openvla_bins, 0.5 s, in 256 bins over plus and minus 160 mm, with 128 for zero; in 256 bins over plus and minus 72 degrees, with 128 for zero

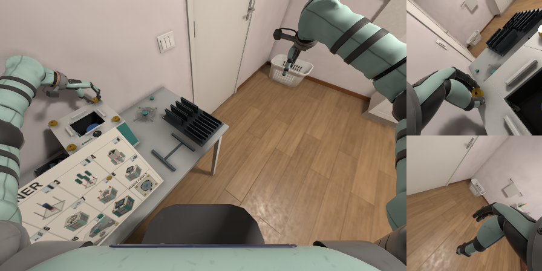R 322 -258 536, 0 59 80, 54 -68 50, 69, tips 12 -2 104, 18 80 105, 3 80 105. L -490 -162 633, 0 57 82, -62 65 -44, 17, tips 14 -24 104, 17 -54 105, 3 -54 105. Base. Head 0 52. Camera 620, 0 -57 -82

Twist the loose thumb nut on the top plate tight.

128 128 128 128 128 128 217 128 128 128 128 128 128 128 128 128 128 128 128 128 128 128 76 128 145 133 129 113 132 128 119 131 128 128 128 128 128
